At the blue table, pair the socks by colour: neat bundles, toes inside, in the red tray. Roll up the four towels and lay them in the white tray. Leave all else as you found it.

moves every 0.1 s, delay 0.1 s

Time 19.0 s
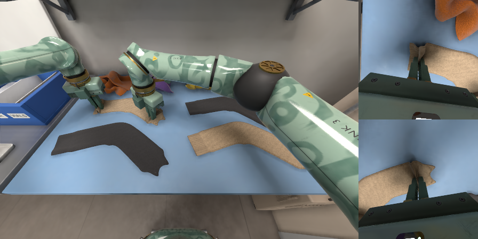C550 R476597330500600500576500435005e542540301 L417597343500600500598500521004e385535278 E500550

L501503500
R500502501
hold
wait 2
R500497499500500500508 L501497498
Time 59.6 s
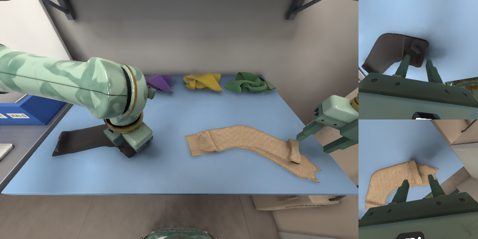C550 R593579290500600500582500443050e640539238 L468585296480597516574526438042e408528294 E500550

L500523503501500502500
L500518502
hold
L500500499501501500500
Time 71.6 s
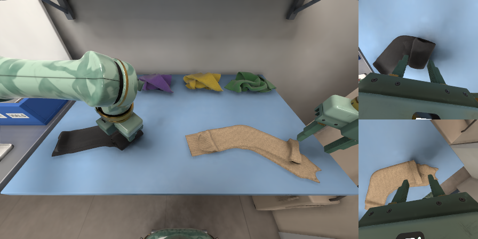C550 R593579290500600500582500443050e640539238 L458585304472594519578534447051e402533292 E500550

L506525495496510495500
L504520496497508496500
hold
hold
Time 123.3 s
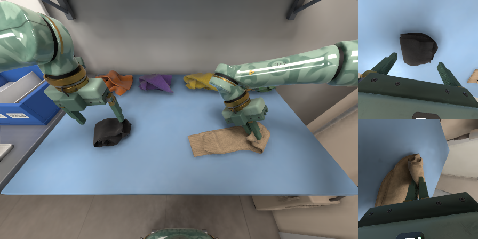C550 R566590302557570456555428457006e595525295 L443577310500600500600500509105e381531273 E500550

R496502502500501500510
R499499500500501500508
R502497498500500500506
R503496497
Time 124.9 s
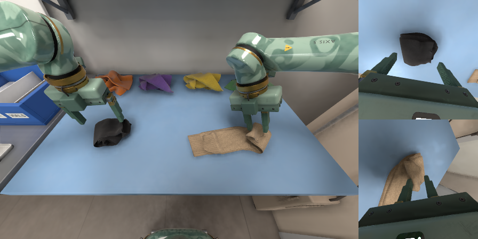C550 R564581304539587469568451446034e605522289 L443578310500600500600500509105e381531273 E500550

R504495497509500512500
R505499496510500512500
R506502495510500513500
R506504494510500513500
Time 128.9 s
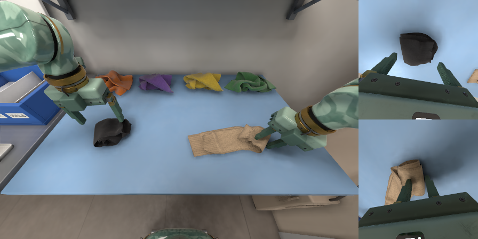C550 R572594300478596517575528440034e639542244 L443577310500600500600500509105e381531273 E500550

R499501500501500501500
R499501501502500502496
R499500501502500503500
R499500501503500504495
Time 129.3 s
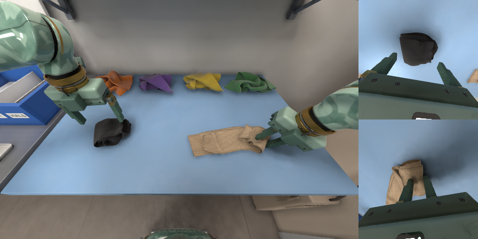C550 R572594301477595519575530441027e639542244 L443577310500600500600500509105e381531273 E500550

R498500501503500504500
R498501500504500505495
R498501501504500505500
R499500501505500506495
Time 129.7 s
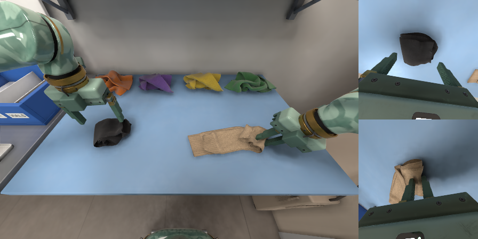C550 R571594301470592524572539443019e640543240 L443577310500600500600500509105e381531273 E500550

R499500501506500507500
R499500500506500507492
R499500500503500505492
R499501500501500502495
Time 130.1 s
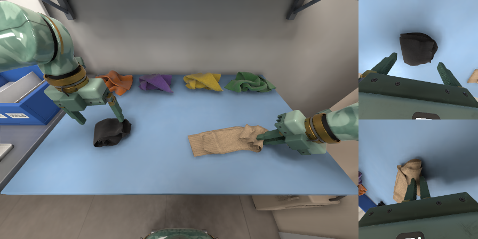C550 R570594302462587531568549446010e641542233 L443577310500600500600500509105e381531273 E500550

R499501500500500500495
hold
R500500500
hold
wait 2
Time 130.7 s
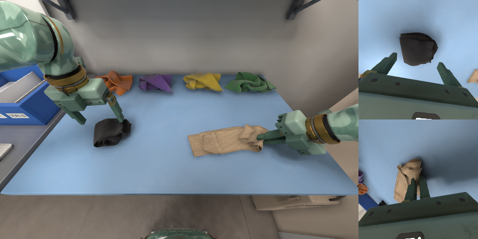C550 R570594302461587531568550446009e641542232 L443577310500600500600500509105e381531273 E500550

hold
R499500499500499499500
R497496499498497494500
R495492500497495488500
R494489500496494485500
R494488500496494485500
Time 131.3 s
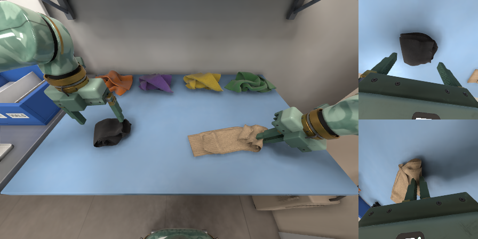C550 R569592302469591527576540448009e640542238 L443577310500600500600500509105e381530273 E500550

R493488500497493485500
R491489500497492484500
R491490499497492484500
R491490499496491485500
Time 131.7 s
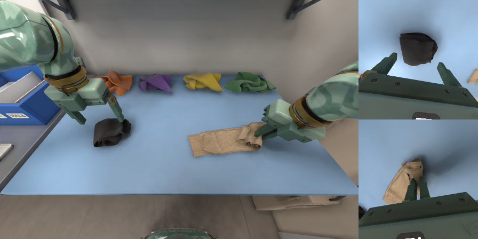C550 R566587302488597520587520456009e636541254 L443577310500600500600500509105e381530273 E500550

R490492500496490485500
R489494500497490485500
R489495500497490486500
R489495499497489486500
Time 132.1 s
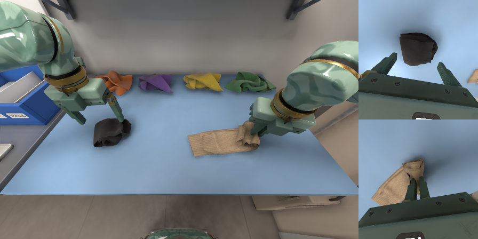C550 R562584302507599515595498468008e628535269 L443577310500600500600500509105e381530273 E500550

R489497499497489486500
R489499499497489486500
R489500500497489486500
R489500500496489486500
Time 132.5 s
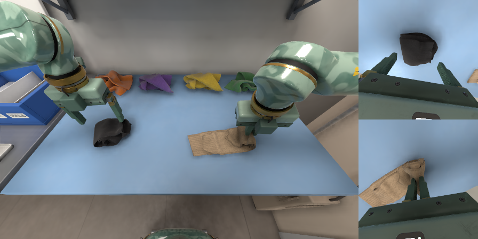C550 R558583302523597513596480482008e616528281 L443577310500600500600500509105e381530273 E500550

R490502500496490485500
R491505499497491485500
R491506500497491486500
R491506499496491486500
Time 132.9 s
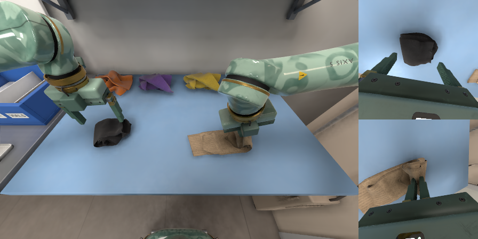C550 R554585302543589513590456500008e602521290 L443577310500600500600500509105e381530273 E500550

R492507500496492485500
R494508499497494485500
R495509499497494485500
R495508499497495486500
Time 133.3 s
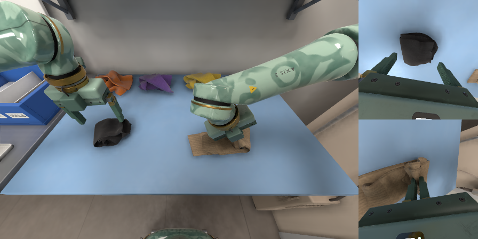C550 R551588302560579514578438511008e586518296 L443577310500600500600500509105e381530273 E500550

R496505500498497491500
hold
hold
hold
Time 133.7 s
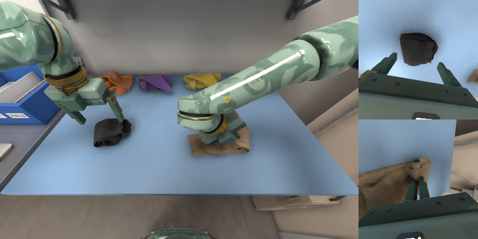C550 R549590302568572514570430516008e576517299 L443577310500600500600500508105e381530273 E500550

hold
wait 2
R498499499
R496499498500499500507
R498498499
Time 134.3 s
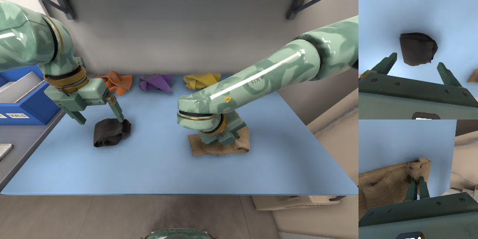C550 R549590302568572515570431516010e576517299 L443577310500600500600500509105e381531273 E500550

R501497500500500500507
R503497500
R502496500
R497492499
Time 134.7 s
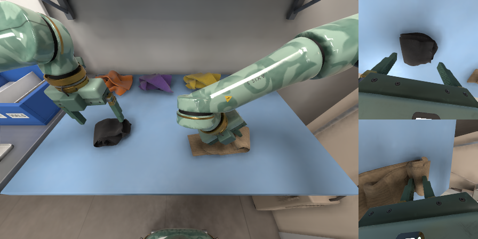C550 R549589302568572515570431516022e576516298 L443577310500600500600500509105e381531273 E500550

R492488497
R489486497
R490486497500500501504
R495489498499500506500
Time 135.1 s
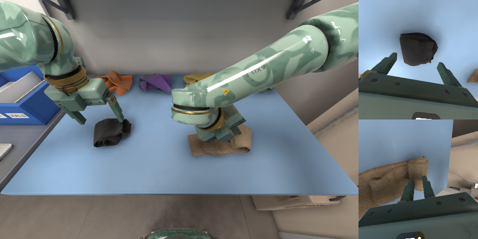C550 R546584302568572515570431516022e574513298 L443577310500600500600500509105e381531273 E500550

R500494500498501512504
R502496500497501515500
R503496500497501515504
R502496500497501515500
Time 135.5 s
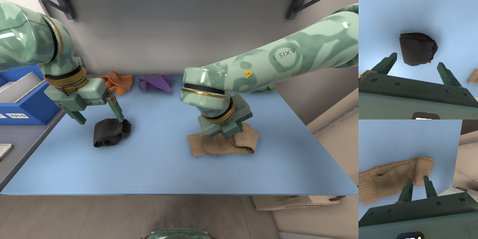C550 R545581302555583512581444518033e582513296 L443577310500600500600500509105e381531273 E500550

R502496500497501515503
R502495500498500515500
R502496500498500515500
R500499500497501515500
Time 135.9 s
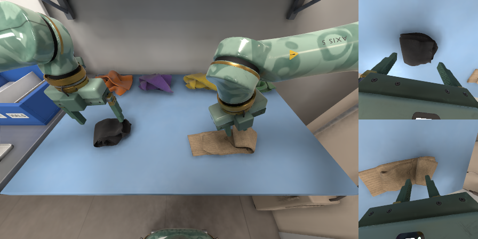C550 R546580302535593508591464519036e596517292 L443577310500600500600500509105e381531273 E500550

R499501500497501514504
R499503499497500514500
R499503499497499514500
R498503499497500514500
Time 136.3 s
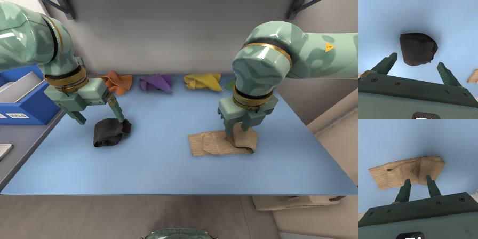C550 R546580302515599503597485519040e607524288 L443577310500600500600500509105e381531273 E500550

R498502499498500513500
R499501499499500508500
R500500499500500503503
hold
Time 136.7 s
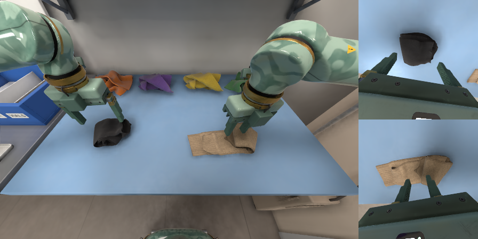C550 R545581301500600501598500520041e615530283 L443577310500600500600500509105e381531273 E500550

hold
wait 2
R513505501499506504504
R527510503499512508507
R534512504499514510500
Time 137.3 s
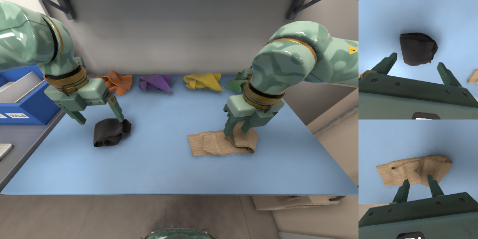C550 R545581302499600501598501519047e617532281 L443577310500600500600500509105e381530273 E500550

R533512504499514510504
R533512504499514510500
R531511504500513509500
R520506502500508505500
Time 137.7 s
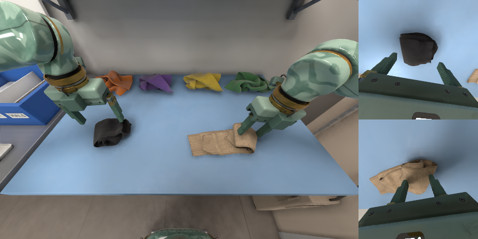C550 R559587303485599501599515498054e631539265 L443577310500600500600500509105e381531273 E500550

R507502501
R500500500500501500500
hold
hold
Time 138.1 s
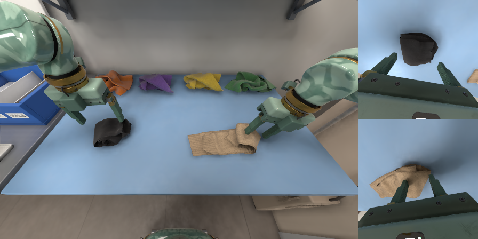C550 R566589304478598502597522489054e634541259 L443577310500600500600500509105e381531273 E500550

hold
hold
R500501500
R500503500
R500505500
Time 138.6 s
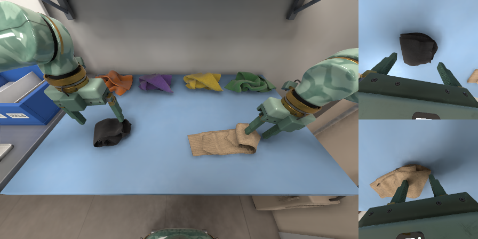C550 R566590304478598502597522488054e634541259 L443577310500600500600500509105e381531273 E500550

R500506499
R500506499
R500505500
R500505500
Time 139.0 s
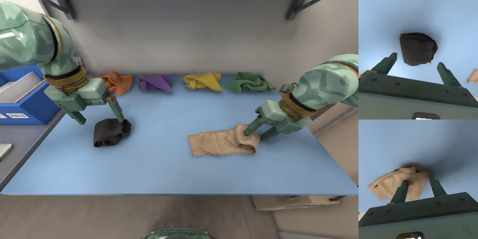C550 R566592304478598502597522488054e634542259 L443577310500600500600500509105e381531273 E500550

R500506499
R500506499
R500506500
R500500500
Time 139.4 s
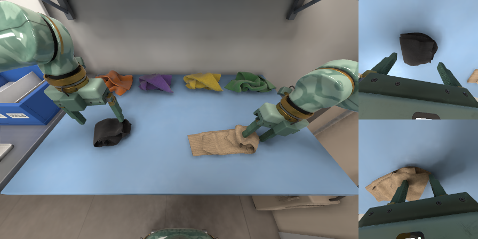C550 R566594304478598502597522488054e634542258 L443577310500600500600500509105e381531273 E500550

hold
hold
R500500499
hold
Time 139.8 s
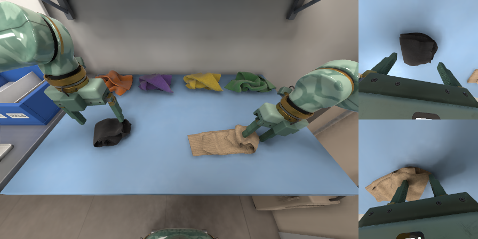C550 R566594304478598502597522488054e634542259 L443577310500600500600500509105e381531273 E500550

hold
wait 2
R500501500500499500494
R499501500
R498500500501500502493
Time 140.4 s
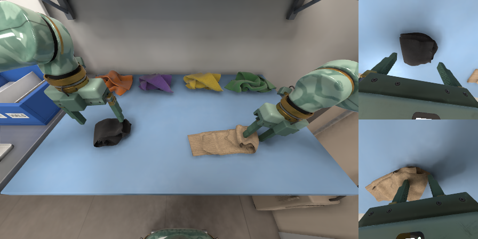C550 R566594304478598502597522489049e634543258 L443577310500600500600500509105e381531273 E500550

R497500500501500503500
R497500500500500503494
R496500500500500504500
R497500500501500505494
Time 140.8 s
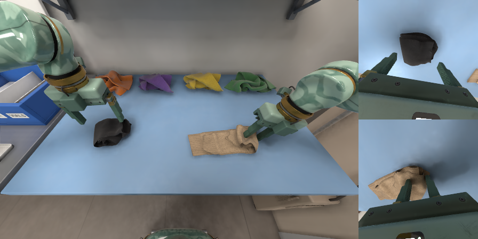C550 R564594305474596503596526489036e634543258 L443577310500600500600500509105e381531273 E500550

R497500500501500505500
R497500500501500506493
R496500500501500507500
R497500500501500508493
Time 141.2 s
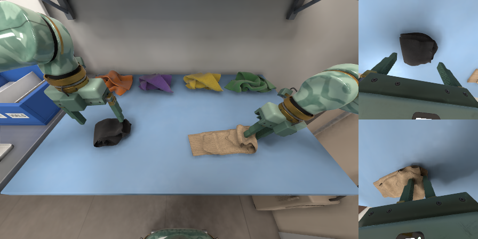C550 R563594305466594504593534489025e636544255 L443577310500600500600500509105e381531273 E500550

R496500500501500510500
R496500500501500512491
R498499500501500510491
R499500499501500505494
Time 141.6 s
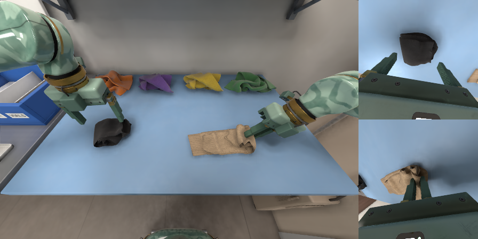C550 R561594305453588505587548490013e637545251 L443577310500600500600500509105e381531273 E500550

R499500499500500502494
R499501499500500500495
R500501500500500500495
R500501500500500500495
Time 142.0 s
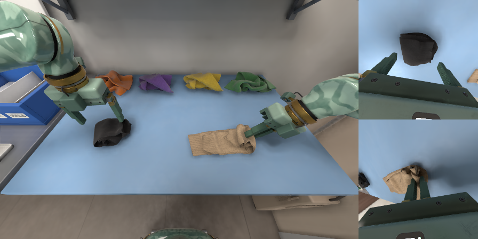C550 R561593305450587506586550490010e638545249 L443577310500600500600500509105e381531273 E500550

hold
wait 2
R497496498500499494500
R494491498500498487500
R492488498500498484500
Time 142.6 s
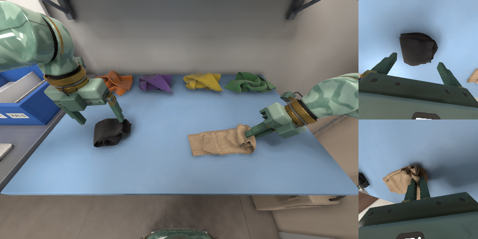C550 R561593305451587506586550490009e637545250 L443577310500600500600500509105e381531273 E500550

R492487498501497484500
R491488498501497485500
R490489498501496485500
R489490497501496485500
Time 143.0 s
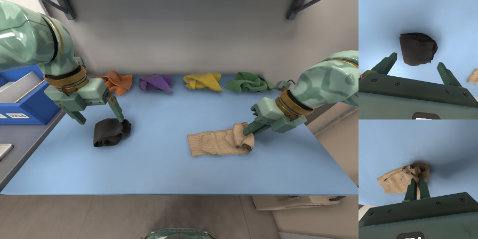C550 R558588304473596505596527495009e632542262 L443577310500600500600500509105e381530273 E500550

R489490497501496485500
R488491496501495485500
R487493496501495485500
R486494496502495485500
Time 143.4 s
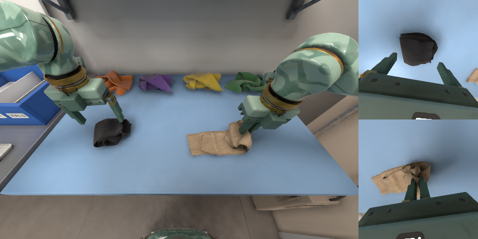C550 R553584303495600506600505501009e623535275 L443577310500600500600500509105e381530273 E500550

R486495497502495485500
R487497497501495485500
R487499497501495485500
R486500496501495485500
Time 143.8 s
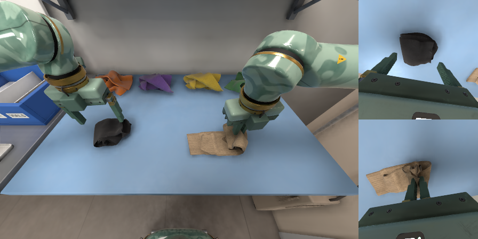C550 R548582302516598509598483508009e610527286 L443577310500600500600500509105e381530273 E500550

R486500496501495485500
R488502497502495485500
R489505497502495485500
R489506497502495485500
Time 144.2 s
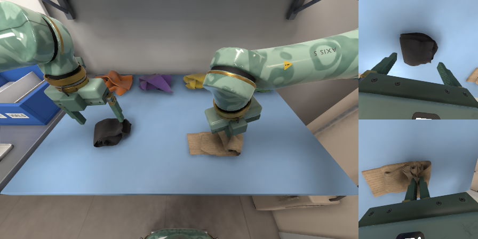C550 R543583301534593512592464514009e593520294 L443577310500600500600500509105e381530273 E500550

R489505497502496485500
R491506497501496485500
R493508497501497485500
R493509498502497486500
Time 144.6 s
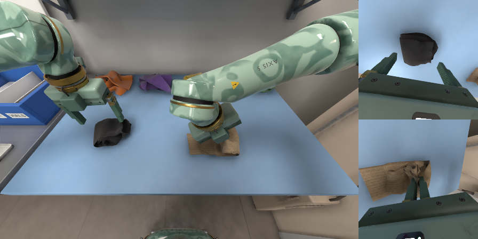C550 R538585300556581517579442519008e575516298 L443577310500600500600500509105e381530273 E500550

R494508498502498487500
R496505499501498491500
hold
R500500499500500500500
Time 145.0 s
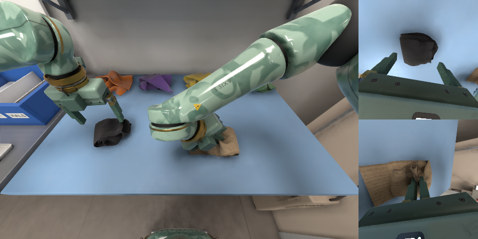C550 R536589300569569521566428520008e560515299 L443578310500600500600500509105e381530273 E500550

hold
hold
R498501500
R497501500500500500510
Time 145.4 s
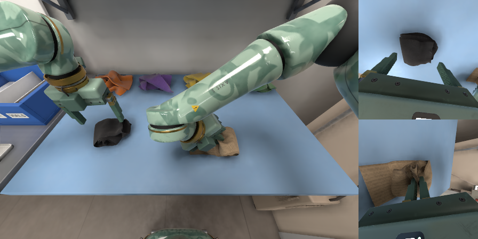C550 R536589300569569521566428520008e560515299 L443577310500600500600500509105e381531273 E500550

R498500501500500500507
R501498501500500500504
R503497500
R502496499
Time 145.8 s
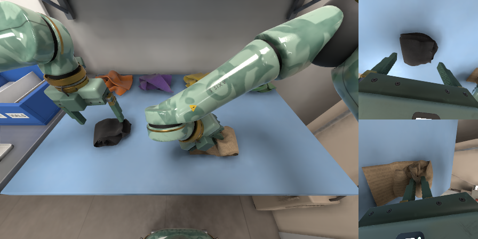C550 R535589300569569521566428520022e559516299 L443578310500600500600500509105e381531273 E500550

R497491498
R491487497e496495498
R488485496e493493497
R488486495500500501503e491489495
